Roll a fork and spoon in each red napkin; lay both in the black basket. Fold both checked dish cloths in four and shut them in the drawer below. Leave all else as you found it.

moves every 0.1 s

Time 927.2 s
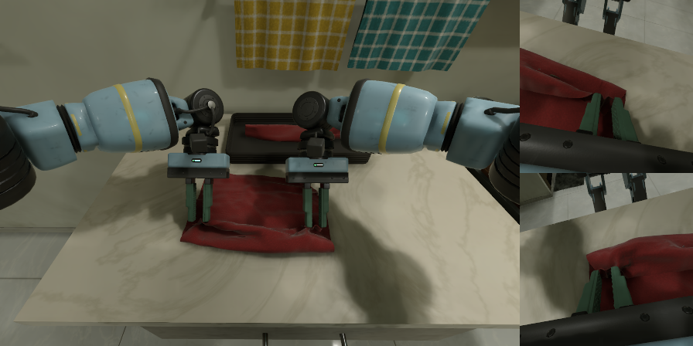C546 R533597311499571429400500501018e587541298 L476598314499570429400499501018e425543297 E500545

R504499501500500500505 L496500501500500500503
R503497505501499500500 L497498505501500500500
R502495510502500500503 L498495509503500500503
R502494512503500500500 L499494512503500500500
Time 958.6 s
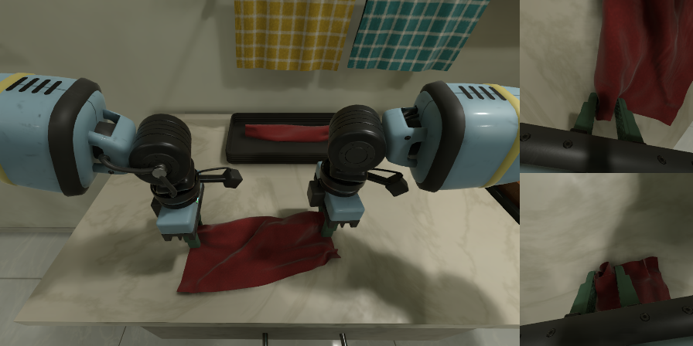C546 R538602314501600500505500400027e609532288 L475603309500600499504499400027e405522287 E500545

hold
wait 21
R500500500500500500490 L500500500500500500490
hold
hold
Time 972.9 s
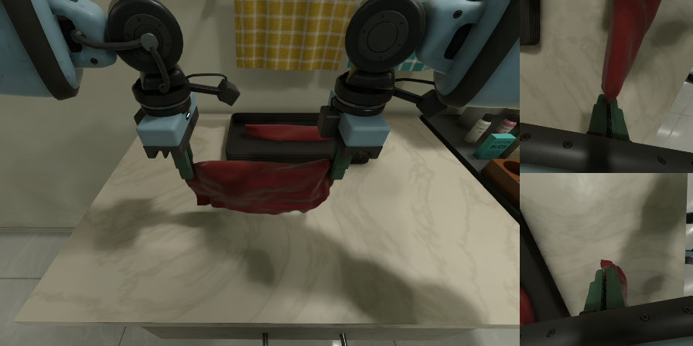C546 R538572322500600500500500400003e607519286 L474573323499600499500499400003e409511284 E500545

hold
hold
hold
hold
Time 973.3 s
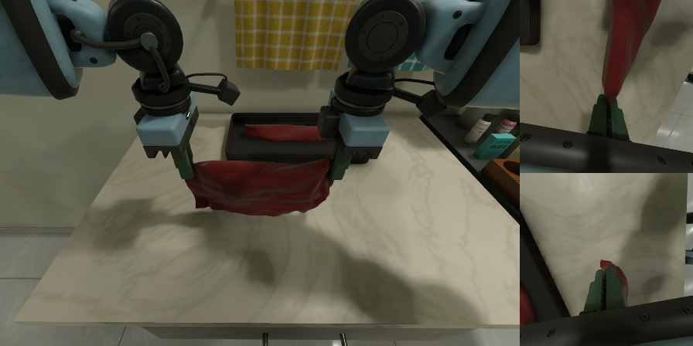C546 R538572322500600500500500400003e607519286 L474573323499600499500499400003e409510284 E500545

hold
hold
hold
hold
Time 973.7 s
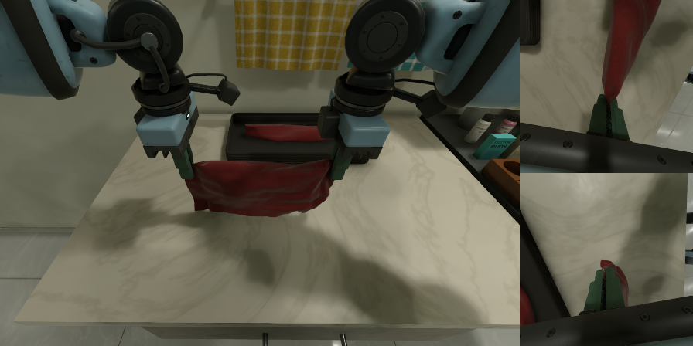C546 R538572321500600500500500400003e607519286 L474573323499600499500499400003e408510284 E500545

R500509499 L500510499
R500518497 L500519497
R500519494e503505500 L500519494
R500514491 L499514491
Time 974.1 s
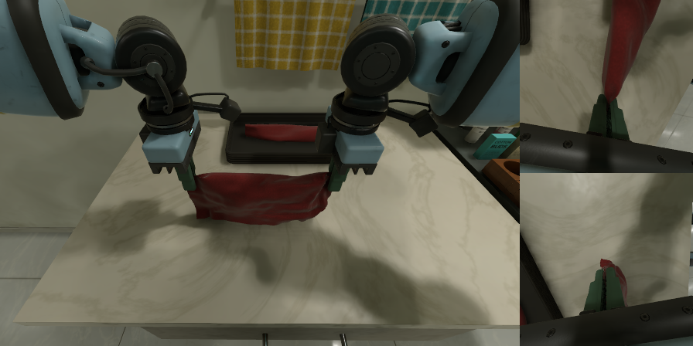C546 R538579319500600500500500400003e608521286 L474580321499600499499499400003e408513284 E500545

R500512490 L499512490
R501512490 L500512490
R501511491 L500512490
R500510490 L500511489
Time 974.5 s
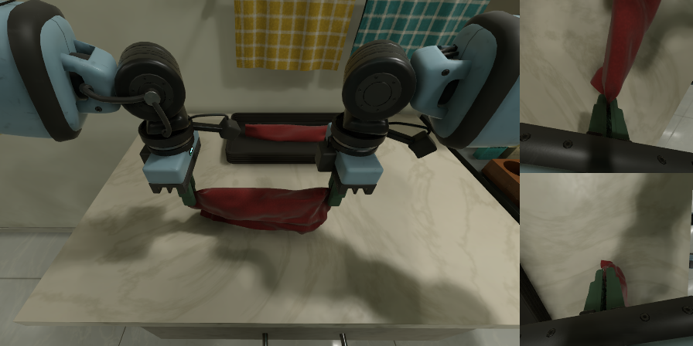C546 R538584315500600500500500400003e610524286 L474585316499600499499499400003e406515284 E500545

R500509489 L500509489e496500498
R500509489 L499509489e497499498
R500510489 L499509490
R500510489 L500510490
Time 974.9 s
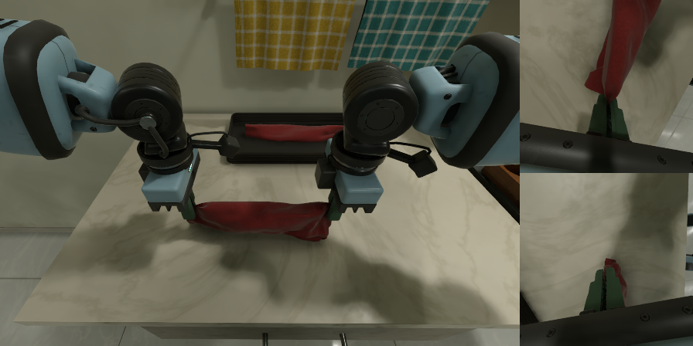C546 R538588310500600500500500400003e611525286 L474589312500600499499499400003e405515284 E500545

R500509489 L500510489
R500508489 L500509489
R500508489 L499508488
R500509489e501499499 L499508488
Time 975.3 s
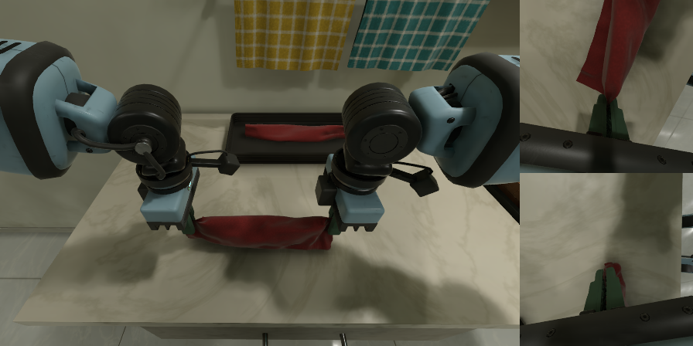C546 R538592305500600499500499400003e612527285 L474593307500600499499499400003e404516284 E500545

R500509489 L500508489
R500507489 L500508489
R500504493 L500505494
hold
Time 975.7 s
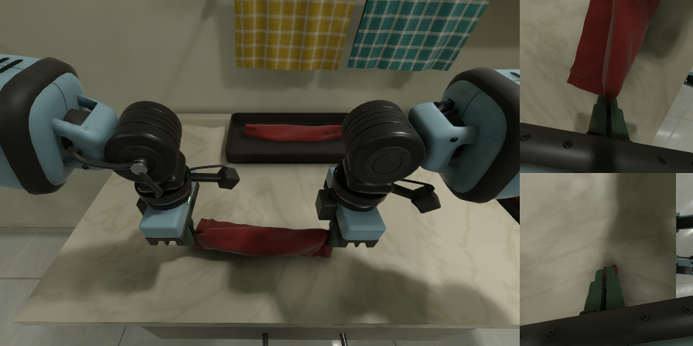C546 R538595302500600500500500400003e613527285 L474596303500600499499499400003e403517284 E500545

L500500500
hold
R501500500499501500500 L500500500499500500500
R500502502494501500500 L500501503494500499500
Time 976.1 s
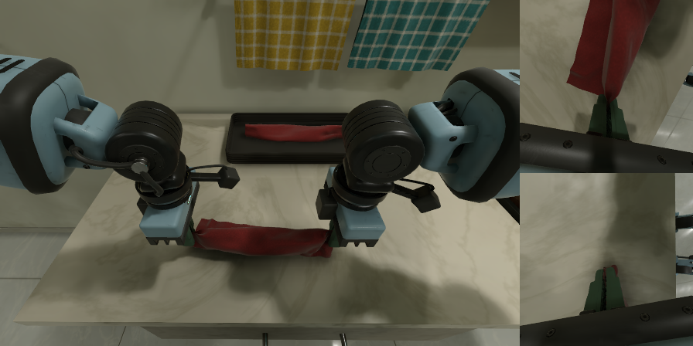C546 R538595302500600498499498400003e613527285 L474596303500600497499497400003e403517284 E500545

R500504504489500500500 L500502506489500499500
R500505506486500500500 L500503507486500500500
R500505506485500501500 L500504507485500500500
R501505506485500501500 L500504507485500500500e512509509
